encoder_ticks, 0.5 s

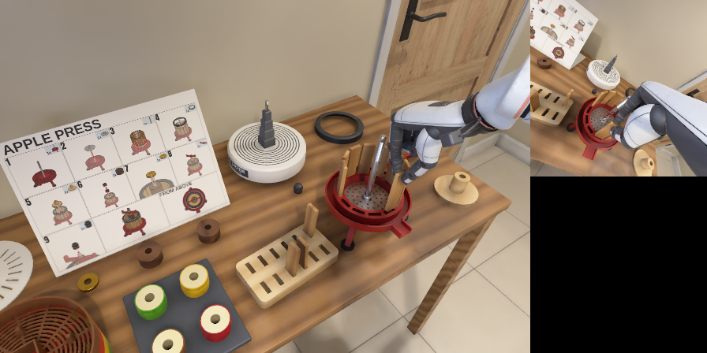R joints 6 -1 123 27 30 -59, 589 17 209, 2 1 -100, 95 30 3, 0, tips 22 54 176, 24 77 178, 9 64 89, -14 61 80, -31 59 72. Torso joints 488. Base. Camera 95 372 711, 72 -11 -69, -15 -99 0
2121,2041,3446,2361,2388,1378,0,22,54,176,24,77,178,9,64,89,-14,61,80,-31,59,72,488,0,0,2048

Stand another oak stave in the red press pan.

2122,2044,3471,2432,2347,1331,0,24,70,171,26,61,171,9,64,89,-15,60,80,-30,59,73,488,0,0,2048
